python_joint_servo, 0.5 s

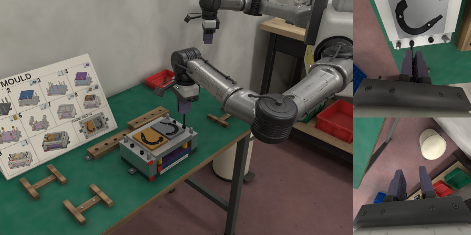R joints 84 44 -75 103 89 -102 43, 523 -212 186, 0 1 -100, 28 -96 -1, 28. L joints 80 63 -73 104 85 -98 79, 506 374 163, 3 2 -100, 63 -78 0, 6. Torso joints 275. Base. Camera 312 1279 754, 19 -80 -56, -97 -24 1
right.servo_j([1.474, 0.761, -1.308, 1.802, 1.549, -1.772, 0.752])
right.gripper.move(0.028)
left.servo_j([1.393, 1.097, -1.275, 1.815, 1.491, -1.718, 1.381])
left.gripper.move(0.006)
torso.move(0.275)
base.move(0.000, 0.000, 0.000)

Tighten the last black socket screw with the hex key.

left.servo_j([1.388, 1.088, -1.266, 1.805, 1.501, -1.759, 2.480])
left.gripper.move(0.000)
